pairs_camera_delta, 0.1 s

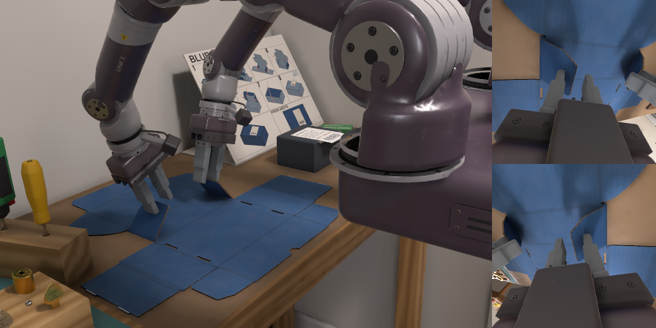R -81 26 1068, -15 98 8, 60 2 80, 30. L -164 66 966, 26 78 57, 55 -61 57, 30. Base. Camera 1300, -5 -94 -35

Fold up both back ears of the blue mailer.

R: position x=-8 y=+25 z=-1 rotation rx=-0.1 ry=+0.0 rz=+0.1 | L: position x=+9 y=+19 z=+17 rotation rx=+0.2 ry=+0.0 rz=+0.0 | base forward=+0 left=+0 turn_left=+0.0
